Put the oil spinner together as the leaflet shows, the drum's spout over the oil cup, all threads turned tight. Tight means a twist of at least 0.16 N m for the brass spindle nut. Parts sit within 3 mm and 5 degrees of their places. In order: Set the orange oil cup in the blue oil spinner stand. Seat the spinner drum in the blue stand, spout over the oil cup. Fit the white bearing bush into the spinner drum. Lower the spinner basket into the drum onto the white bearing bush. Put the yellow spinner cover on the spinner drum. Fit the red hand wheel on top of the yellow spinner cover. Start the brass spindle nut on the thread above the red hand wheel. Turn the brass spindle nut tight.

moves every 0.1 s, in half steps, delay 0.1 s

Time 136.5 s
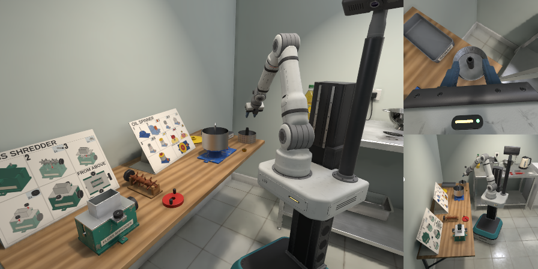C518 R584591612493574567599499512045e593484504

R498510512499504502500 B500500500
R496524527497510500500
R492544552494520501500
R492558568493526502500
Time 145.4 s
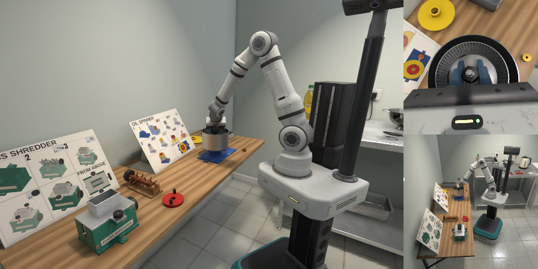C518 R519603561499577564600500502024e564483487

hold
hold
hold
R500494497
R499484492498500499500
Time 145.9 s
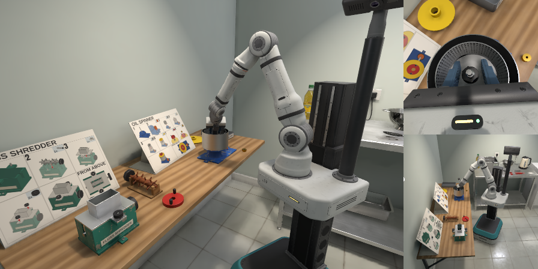C518 R519603561499577564600500502040e564483487

R500468484
R499446482500498500503
R494438501502492504510
R487456548504484508500
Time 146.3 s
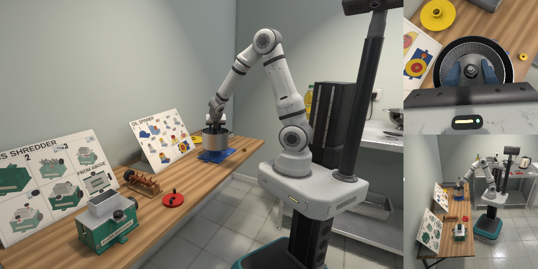C518 R518596559499577564600499503040e568481483

R476484594504476508507
R470508614503472505500
R465518611503468503503
R462530605502466501500
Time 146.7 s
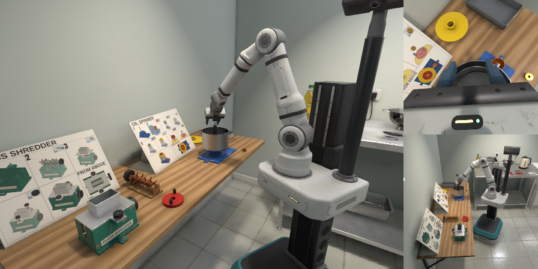C518 R514591574486575564598504517056e570482488

R456540603500464500500
R454548599500462500500
R452552592500460500500
R450554585498460499500
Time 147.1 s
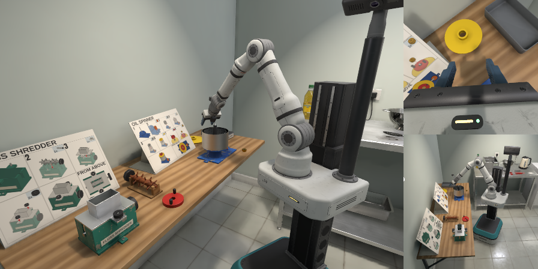C518 R506599594470575559591504541059e564490505

R449556580500460497503
R449558577498460496500
R451558574501460496500
R455556569501462496500
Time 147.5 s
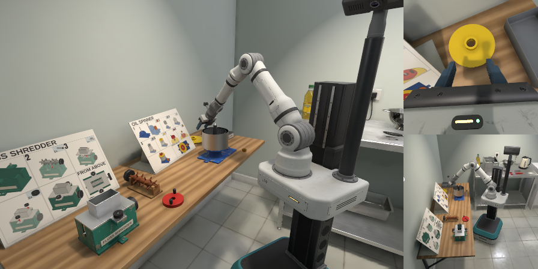C518 R497611610456576548576504564059e559504522

R461548558503466497500
R471536543503474497500
R482522526504484498500
R491508511
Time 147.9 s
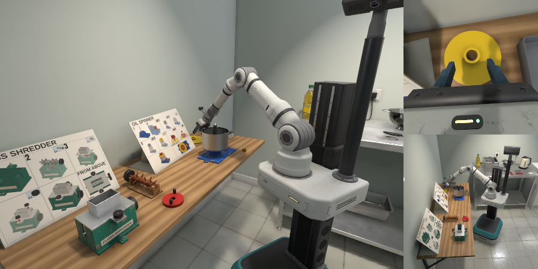C518 R490621622448577537559501581062e556520534

hold
hold
hold
R489514507
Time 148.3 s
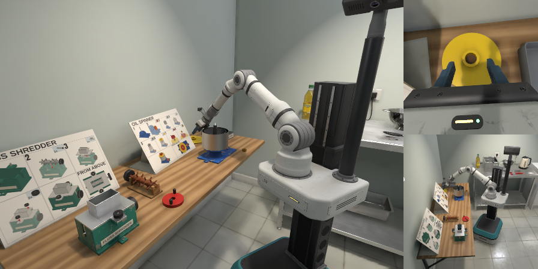C518 R489622624447577537557500582062e555522535

R478530515
R468554521
R467560522
R476550514
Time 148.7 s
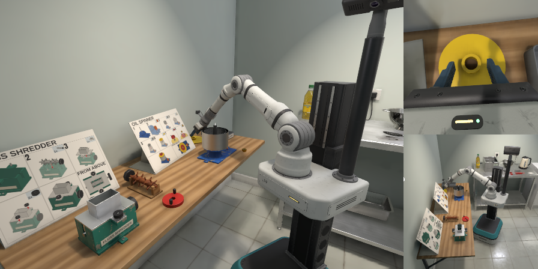C518 R484630627448577536557500582062e553528538

R487530507
R496512502
hold
hold
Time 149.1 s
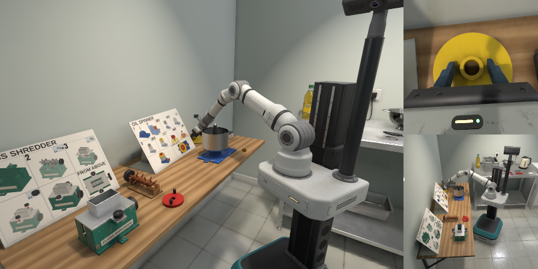C518 R482635628448577537557500582062e550536540

R500500500499502502476
hold
R500500500500500500500
hold
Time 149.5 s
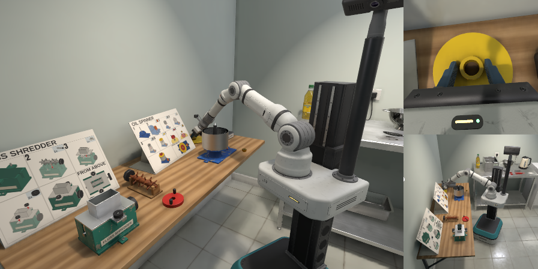C518 R482635628447577537558501582049e550536540

hold
hold
R500500500500500500493
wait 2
R500488500
R501472498
R512442489
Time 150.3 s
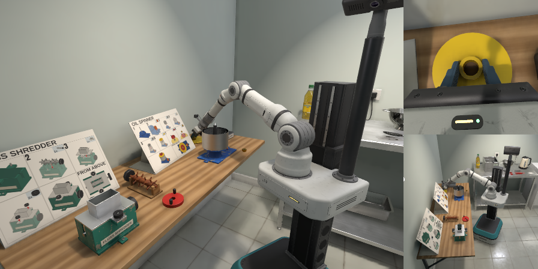C518 R482635628447577536557500582044e550535540

R524422476
R541410461500502500500
R550412450
R555414444
